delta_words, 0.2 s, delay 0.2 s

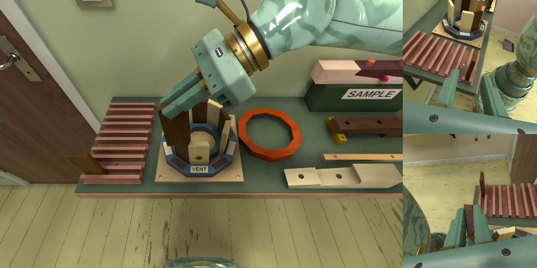R -49 213 210, -80 56 -21, -26 -1 97, 12. L -391 272 200, 83 54 11, 13 0 -99, 34. Base. Head 0 54. Camera 471, 0 81 59, 100 0 0

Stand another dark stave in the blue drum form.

R right 89 down 22 away 6 tipnear 1 ccw 15 close 12 L right 0 tipaway 0 B500500500 E500500
